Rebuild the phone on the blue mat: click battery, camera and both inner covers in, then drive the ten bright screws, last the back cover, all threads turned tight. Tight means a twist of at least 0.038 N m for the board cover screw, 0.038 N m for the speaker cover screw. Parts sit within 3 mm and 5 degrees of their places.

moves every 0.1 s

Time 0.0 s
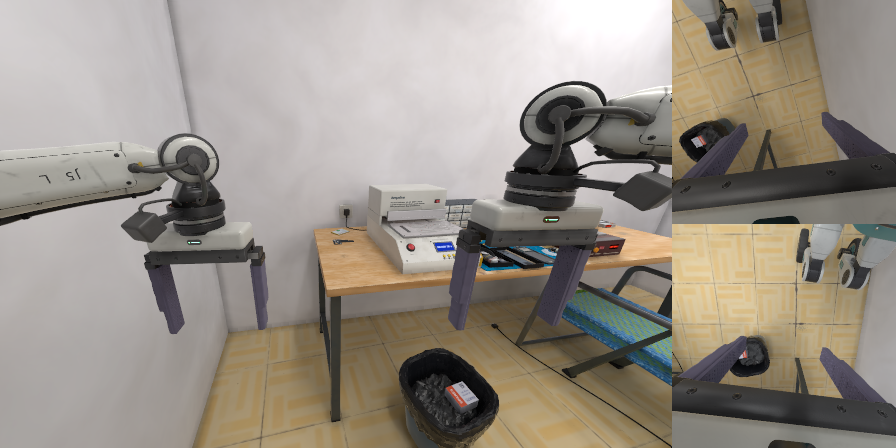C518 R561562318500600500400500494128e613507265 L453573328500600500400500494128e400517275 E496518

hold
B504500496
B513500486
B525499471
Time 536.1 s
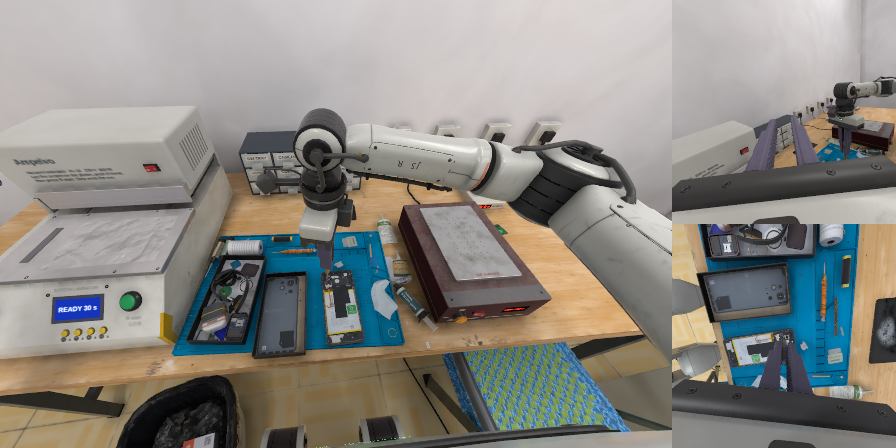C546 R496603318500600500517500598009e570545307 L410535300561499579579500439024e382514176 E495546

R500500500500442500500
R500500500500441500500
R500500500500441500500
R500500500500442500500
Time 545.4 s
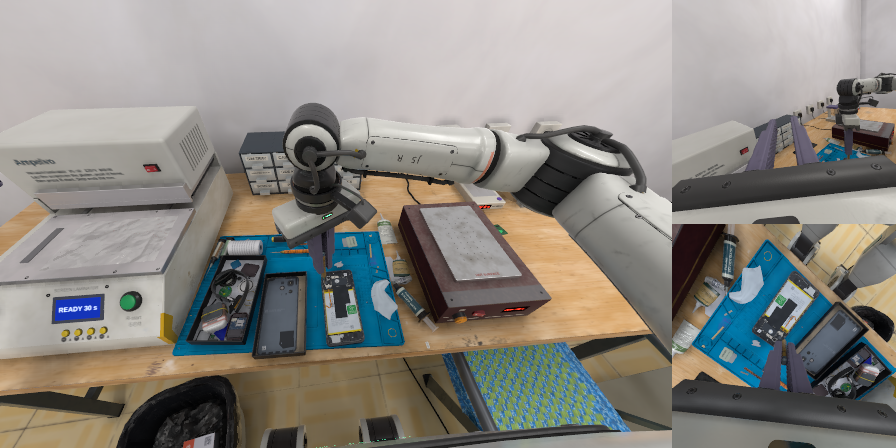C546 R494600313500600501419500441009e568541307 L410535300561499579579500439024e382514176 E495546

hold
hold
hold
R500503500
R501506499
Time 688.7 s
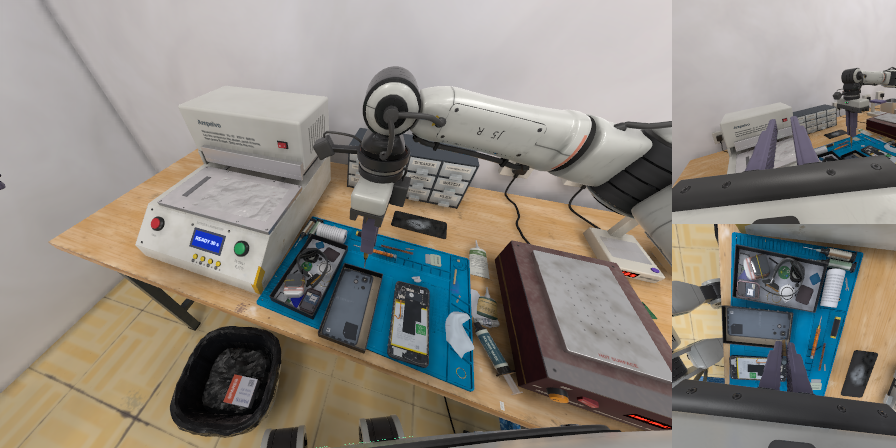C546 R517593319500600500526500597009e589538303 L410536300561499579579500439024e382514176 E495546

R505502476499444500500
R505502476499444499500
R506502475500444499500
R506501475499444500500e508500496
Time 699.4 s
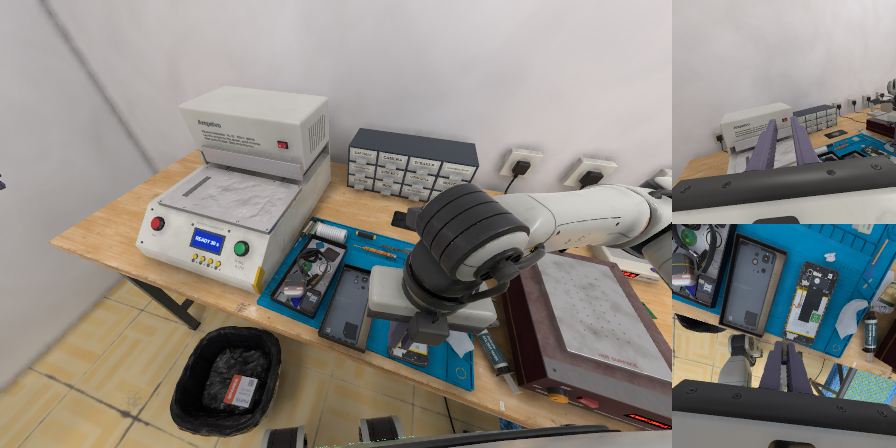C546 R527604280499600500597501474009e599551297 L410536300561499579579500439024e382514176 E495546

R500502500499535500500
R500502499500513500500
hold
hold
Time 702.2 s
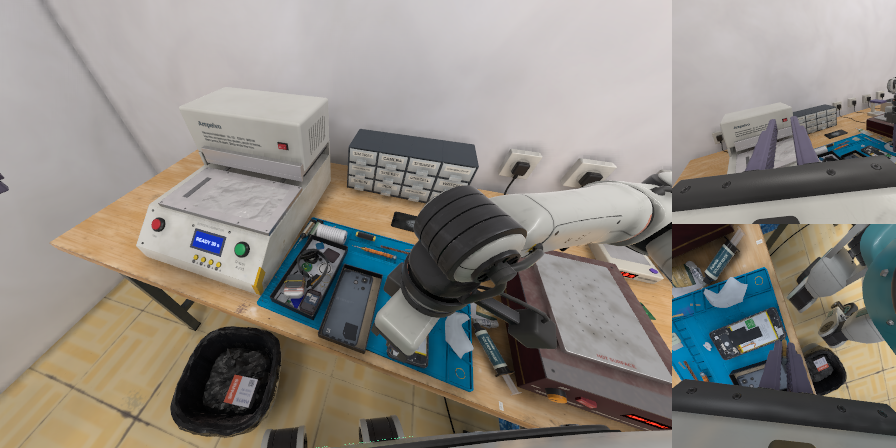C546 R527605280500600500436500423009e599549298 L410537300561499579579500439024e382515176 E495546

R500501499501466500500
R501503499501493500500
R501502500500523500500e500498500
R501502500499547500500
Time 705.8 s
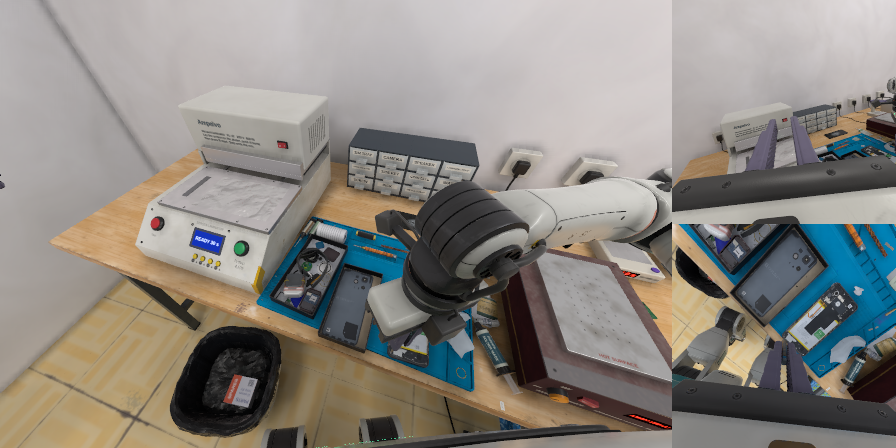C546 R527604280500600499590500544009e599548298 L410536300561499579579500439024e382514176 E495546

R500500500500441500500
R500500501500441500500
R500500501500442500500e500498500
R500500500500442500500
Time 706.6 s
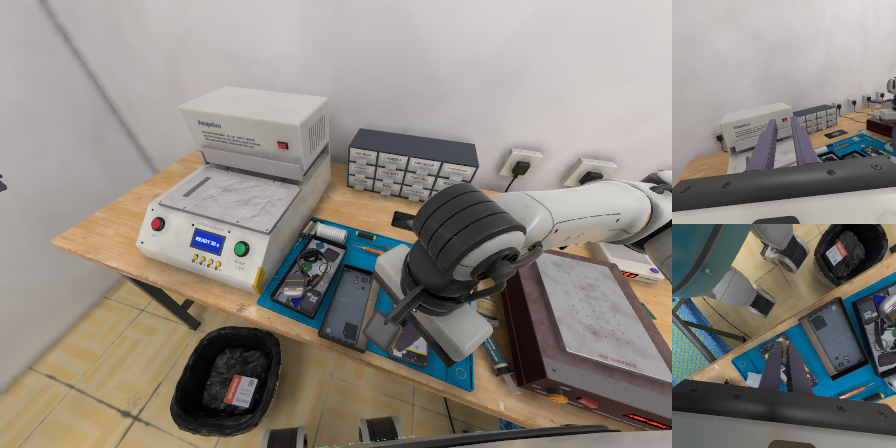C546 R527604280500600500438500578009e599549298 L410536300561499579579500439024e382515176 E495546

R499500500500442500500
R500500500500442500500
R500500500500441500500e500496500
R500500500500441500500
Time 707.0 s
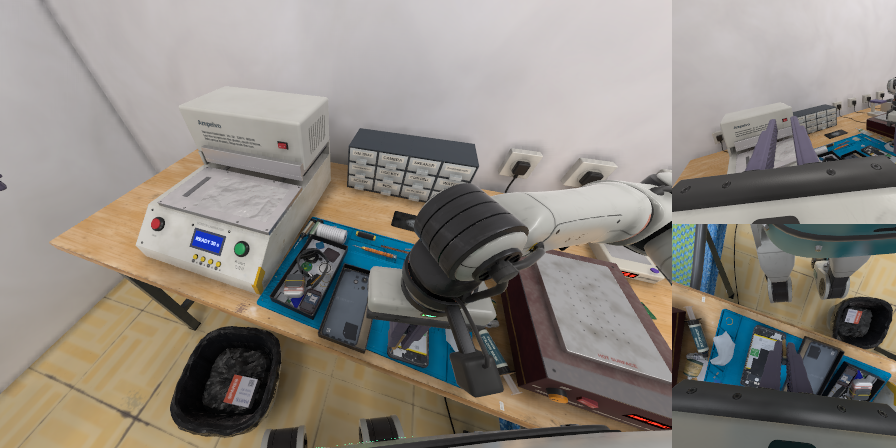C546 R527604280500600500401500512009e599549298 L410536300561499579579500439024e382515176 E495546

R500500500500442499500
R500500500500442499500
R499500500500442500500
R499500500500446501500
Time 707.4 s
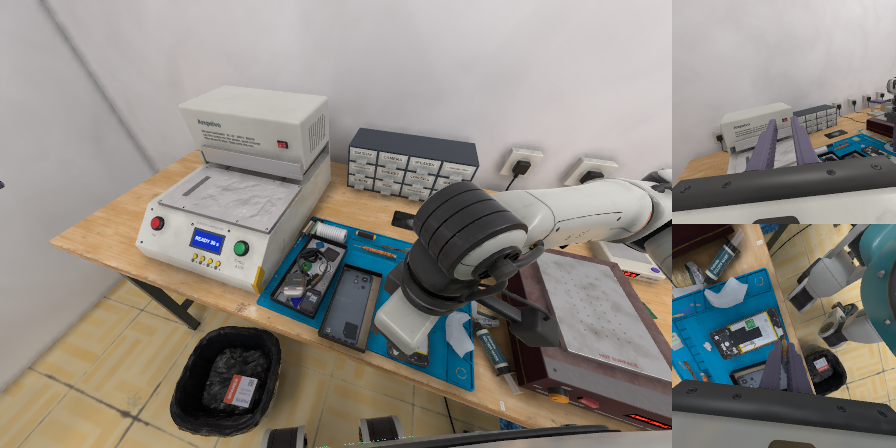C546 R526604280500600500436500423009e598549298 L410536300561499579579500439024e382514176 E495546

R500502500500466500500
R501503499500492500500
R501502499500523500500
R501502500500547500500
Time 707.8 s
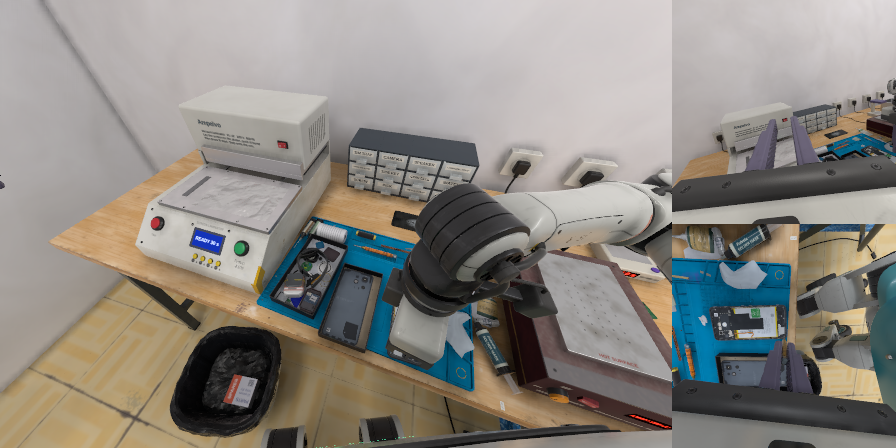C546 R527604280499600501448500414009e599549298 L410536300561499579579500439024e382514176 E495546

R500502500500557500500e499498501
R500502500500559500500
R500502500500560500500
R501502500499560500500
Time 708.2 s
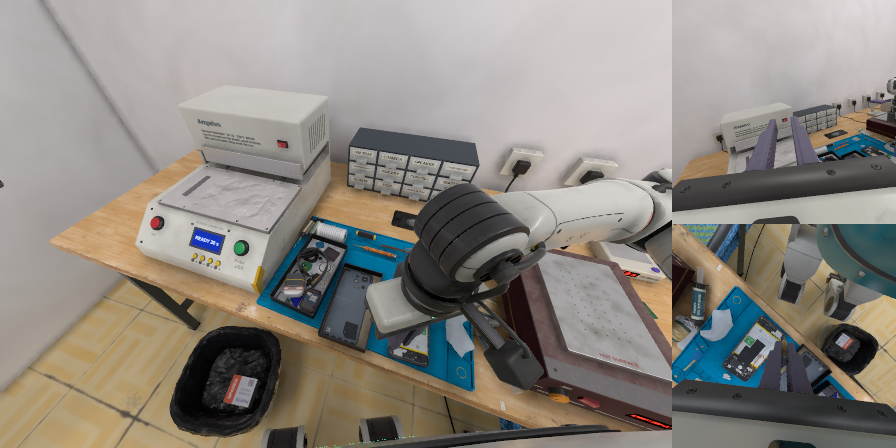C546 R527604280500600501401500484009e598548298 L410535300561499579579500439024e382514176 E495546

R501502500499559500500
R501502499500560500500
R500502499500560500500
R500502500500560500500
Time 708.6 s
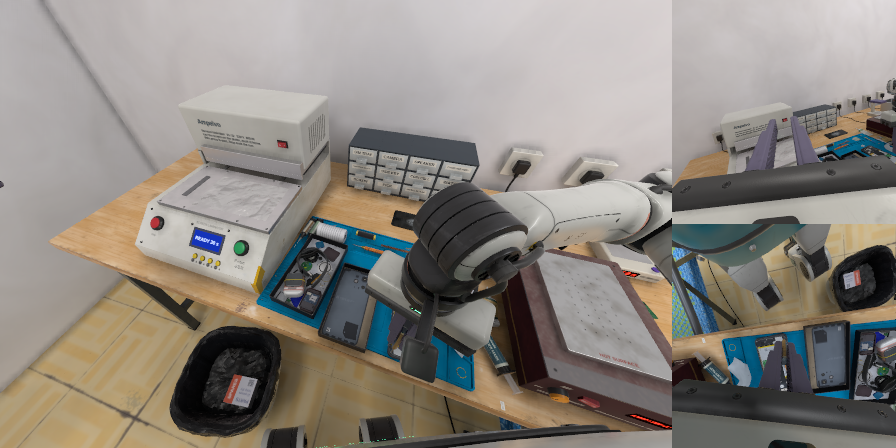C546 R527604280501600500426500567009e598549298 L410535300561499579579500439024e382514176 E495546

R501502500500560500500
R501502500500559500500e502498499
R501502499500559500500
R500502499500560500500
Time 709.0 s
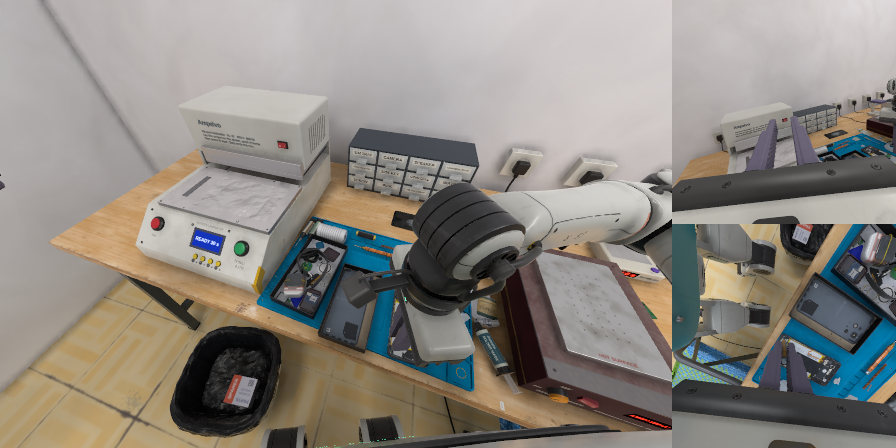C546 R527605280501600500505500600009e599549298 L410536300561499579579500439024e382514176 E495546

R500502499500560500500
R500502500500560500500
R500502500500560500500
R500502500500560500500
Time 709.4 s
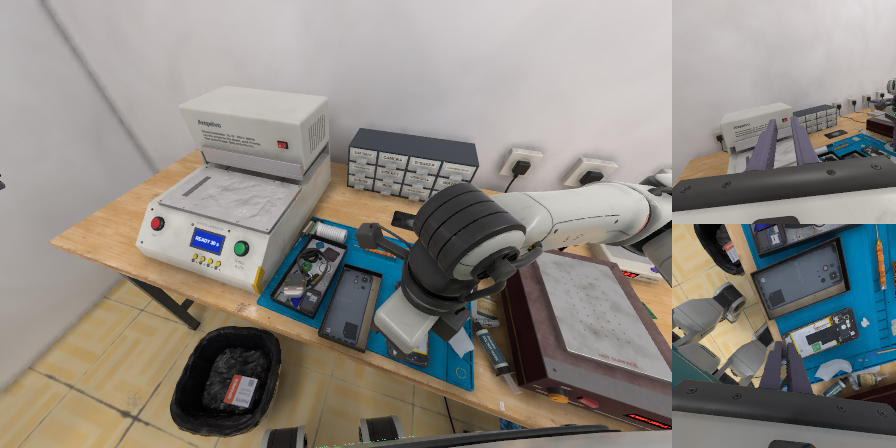C546 R527605280500600500581500559009e599550298 L410536300561499579579500439024e382514176 E495546

R500502500500560500500e502499499
R500502500500560500500
R500502499500560500500
R500502499500555500500
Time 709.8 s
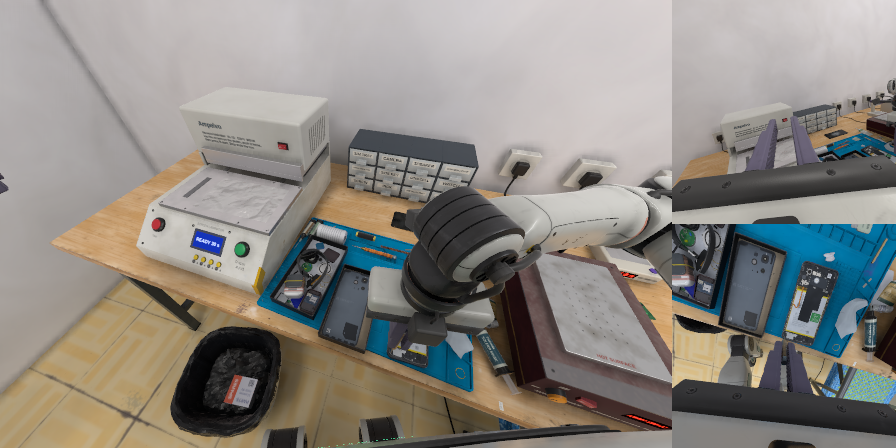C546 R527605280500600500596500474009e599550297 L410537300561499579579500439024e382515176 E495546

R500502500500534500500
R500502500500513500500
hold
hold
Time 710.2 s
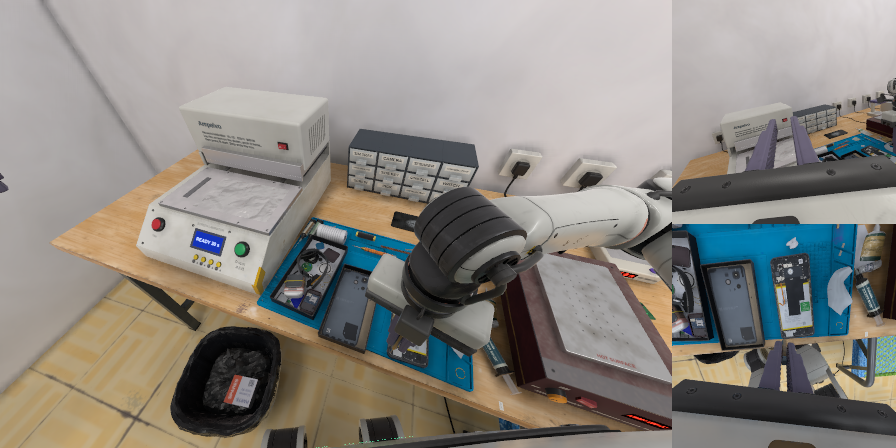C546 R527605280500600500584500446009e599551297 L410537300561499579579500439024e382515176 E495546

R500500500
R499499500500496500500
R499499500500476500500
R500499500500454500500
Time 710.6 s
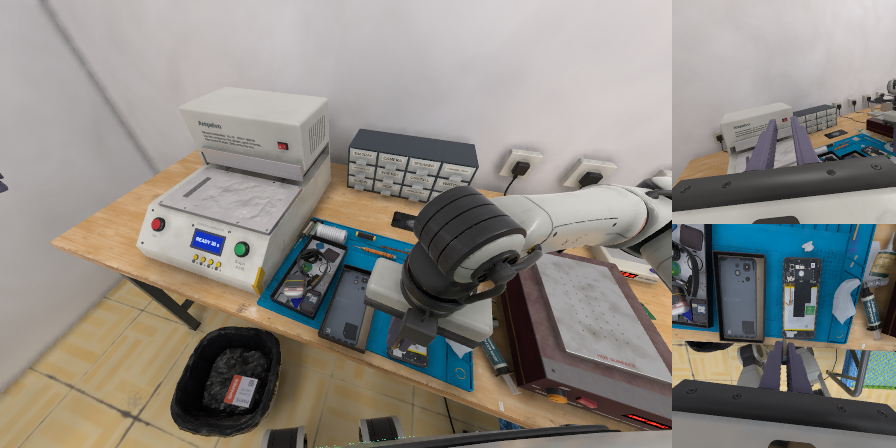C546 R526605280500600500592500460009e599551298 L410537300561499579579500439024e382515176 E495546

R501500500500444500500e501497500
R501500500500442500500
R500499500499442500500
R500500501500442500500
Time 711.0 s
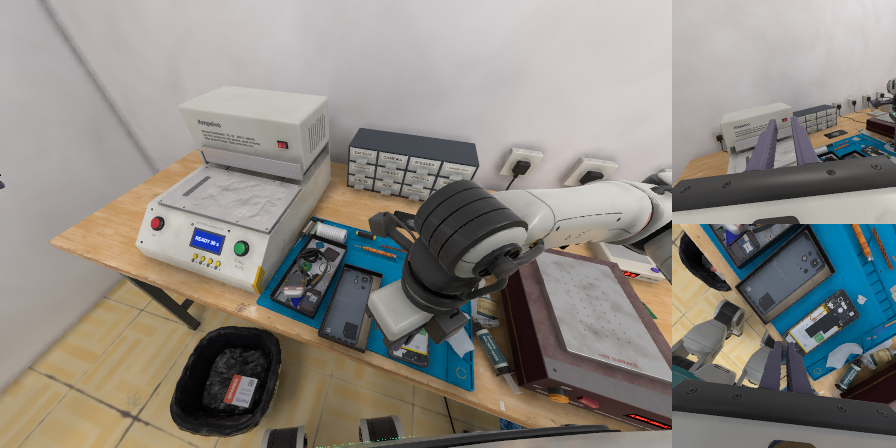C546 R527604280500600499584500554009e599549298 L410536300561499579579500439024e382514176 E495546

R500501501500441500500
R500500500500441500500
R500499500500442500500
R500500500500442500500e500497500
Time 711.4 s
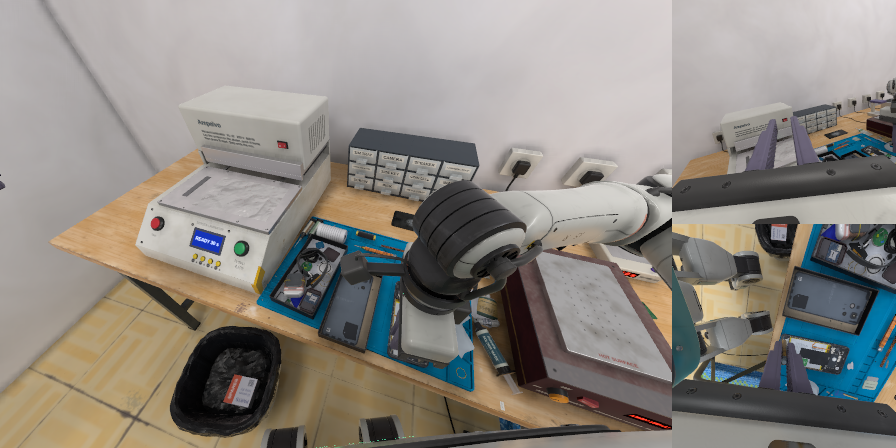C546 R527604280500600500511500599009e598550298 L410536300561499579579500439024e382515176 E495546

R500500501500441500500
R500500501500441500500
R500500500500442500500
R500500500500442500500
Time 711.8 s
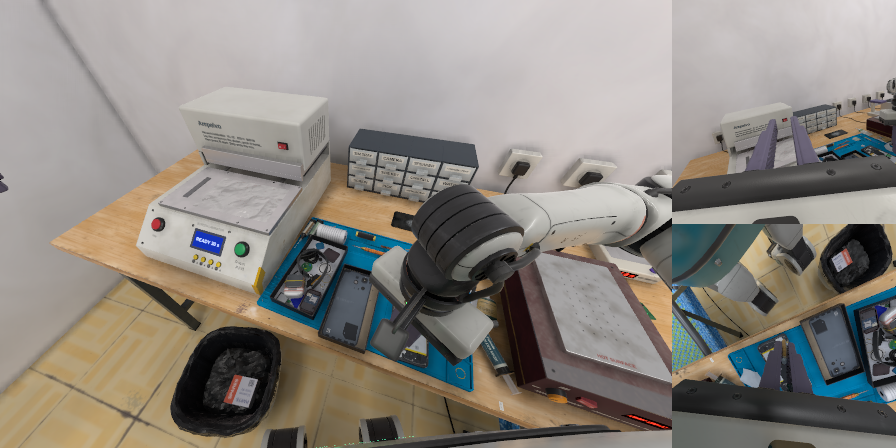C546 R527605280500600500438500578009e598550298 L410537300561499579579500439024e382515176 E495546

R500500500500442500500
R500500500500442500500
R500500500500441500500
R500500500500441500500
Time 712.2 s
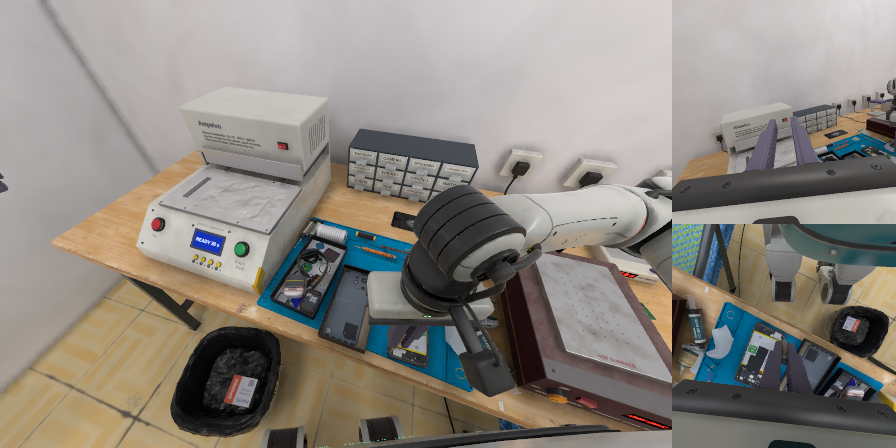C546 R527605280500600500401500490009e599551298 L410537300561499579579500439024e382515176 E495546

R500500500500442500500
R499500500500442500500
R499500500501442500500
R500501499501445500500
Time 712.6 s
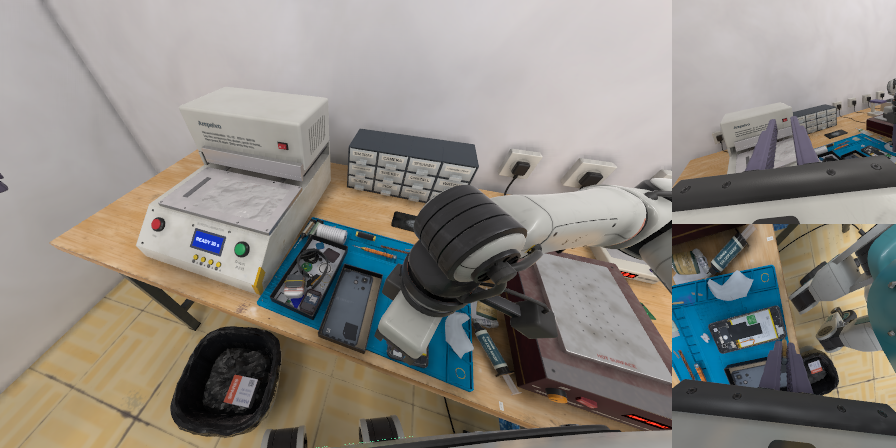C546 R526605280499600501444500417009e599551298 L410537300561499579579500439024e382515176 E495546

R501502499500466500500
R501503499500493500500
R500502500500523500500e499497501
R500502500500547499500
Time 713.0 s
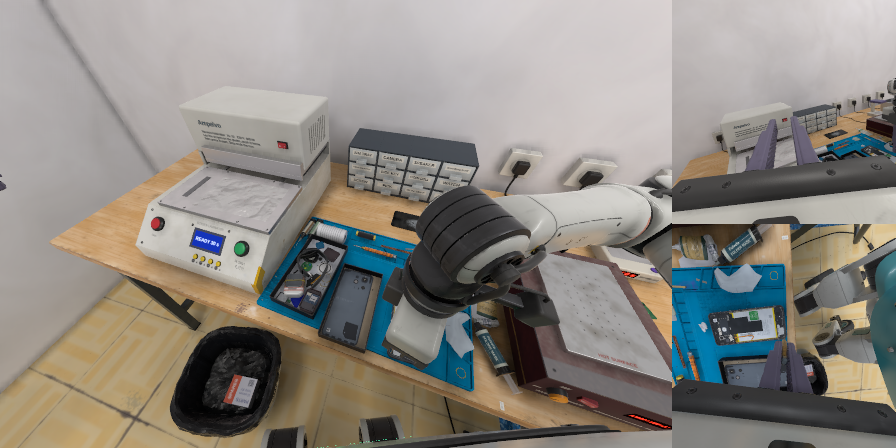C546 R527604280500600501440500420009e599550298 L410536300561499579579500439024e382514176 E495546

R500502500500557500500
R501502500500559500500
R501502500500560500500
R501502500499560500500
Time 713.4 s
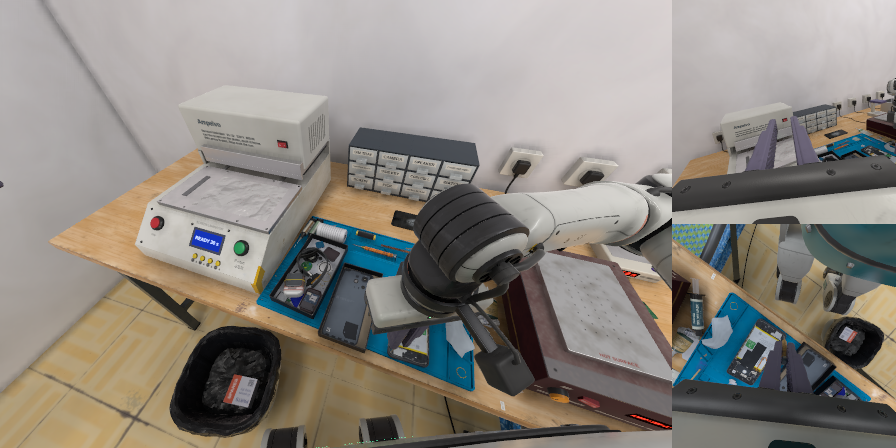C546 R527604280500600501400500495009e598550298 L410536300561499579579500439024e382514176 E495546

R501502500499560500500
R501502500500560500500
R501502499500559500500
R500502500500559500500
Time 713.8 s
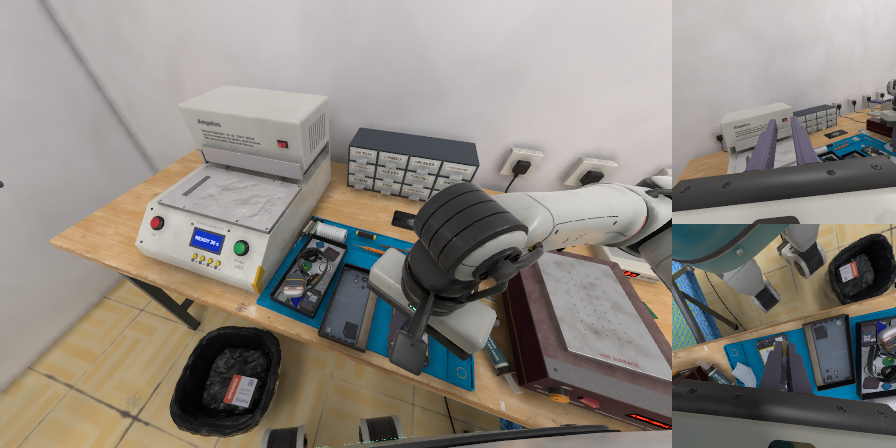C546 R527604280500600500425500567009e598550298 L410536300561499579579500439024e382514176 E495546

R500502500500560500500e501499500
R500502500500560500500
R500502499500560500500
R500502499500560500500
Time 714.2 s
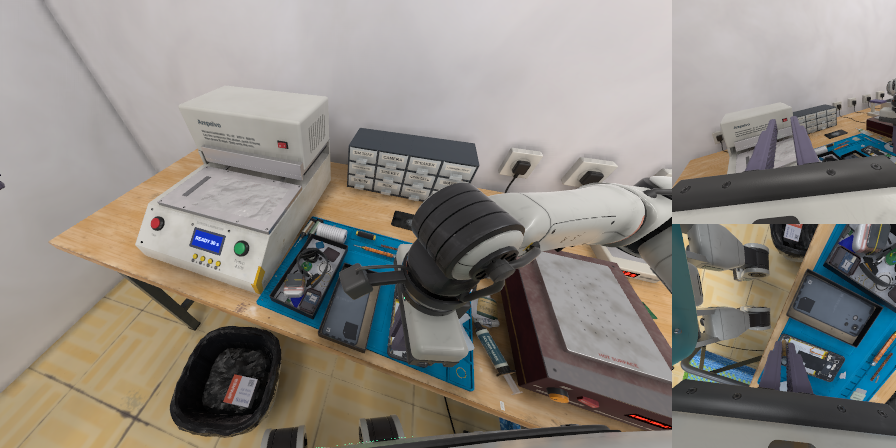C546 R527604280501600500516500599009e598551298 L410536300561499579579500439024e382514176 E495546

R500502499500560500500
R500502499500560501500
R500502500500560501500
R500502500499560500500e502499499
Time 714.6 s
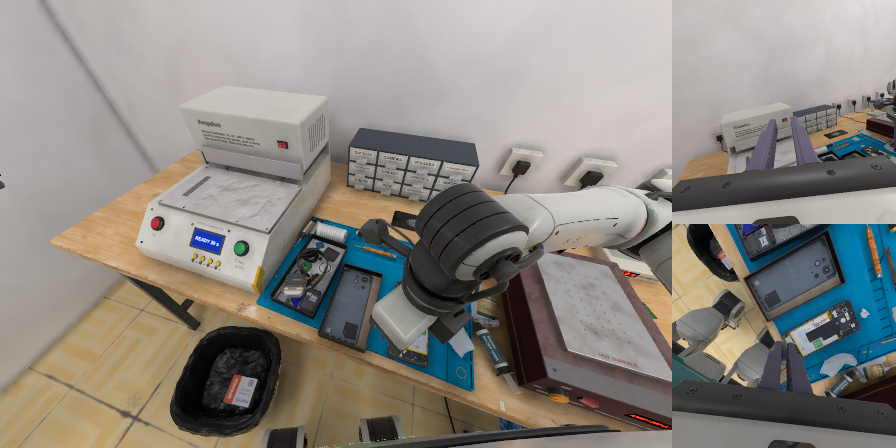C546 R527604280500600500587500549009e599551298 L410536300561499579579500439024e382514176 E495546

R500502500499560500500
R500502499500559500500
R500502499500559500500
R499502500500556500500
